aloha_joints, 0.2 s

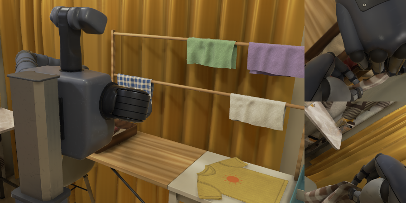R joints 69 -18 -92 69 27 -32 28, 468 370 145, 41 34 -84, 11 90 42, 0, tips 15 41 122, 16 57 124, 7 45 63, -10 43 56, -22 41 51. L joints 107 53 -123 83 -65 67 103, 546 362 146, 9 41 -91, 10 90 42, 0, tips 15 -40 123, 17 -56 124, 7 -45 63, -10 -43 56, -22 -42 51. Torso joints 702. Base. Camera -715 -689 680, 86 43 -28, 46 -89 4
[1.873, 0.930, -2.146, 1.445, -1.135, 1.178, 1.793, 0.00, 0.015, -0.040, 0.123, 0.017, -0.056, 0.124, 0.007, -0.045, 0.063, -0.010, -0.043, 0.056, -0.022, -0.042, 0.051, 1.213, -0.316, -1.606, 1.199, 0.463, -0.550, 0.482, 0.00, 0.015, 0.041, 0.122, 0.016, 0.057, 0.124, 0.007, 0.045, 0.063, -0.010, 0.043, 0.056, -0.022, 0.041, 0.051, 0.702, 0.000, 0.000, 0.000]

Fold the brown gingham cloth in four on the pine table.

[1.869, 0.920, -2.146, 1.460, -1.141, 1.163, 1.814, 0.00, 0.017, -0.051, 0.119, 0.018, -0.045, 0.120, 0.007, -0.045, 0.063, -0.010, -0.043, 0.056, -0.022, -0.042, 0.051, 1.203, -0.291, -1.604, 1.231, 0.446, -0.557, 0.488, 0.00, 0.016, 0.050, 0.118, 0.018, 0.046, 0.120, 0.007, 0.045, 0.063, -0.010, 0.044, 0.055, -0.021, 0.041, 0.051, 0.702, 0.000, 0.000, 0.000]
